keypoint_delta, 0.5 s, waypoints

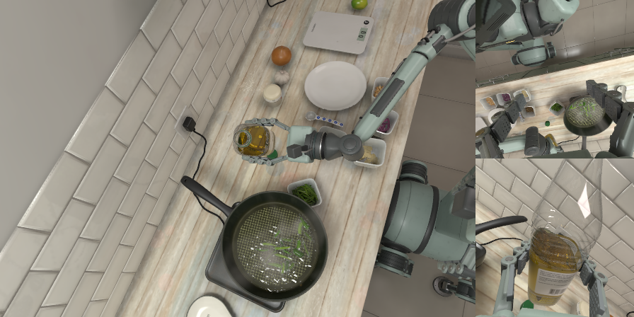R -111 661 322, -94 21 27, 17 -40 90, 75. L 245 553 72, 0 100 0, -39 0 -92, 116. Camera 882, -20 91 38, 98 21 0

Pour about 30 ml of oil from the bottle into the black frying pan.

R506507464509516488475473454 L501500500
